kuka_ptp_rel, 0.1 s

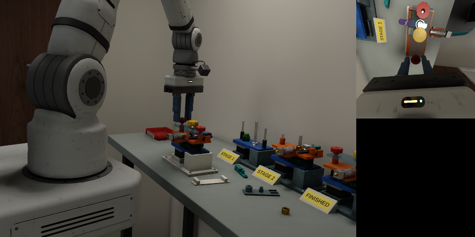R joints -21 23 118 0 40 111, 482 164 132, -1 0 -100, -100 -1 1, 32. Torso joints 471. Base. Camera -233 -660 349, 63 75 -20, 77 -64 5

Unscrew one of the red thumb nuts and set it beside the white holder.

PTP_REL {A1 0.19, A2 0.08, A3 0.04, A4 0.35, A5 -0.17, A6 -0.08}
GRIP(0.0)
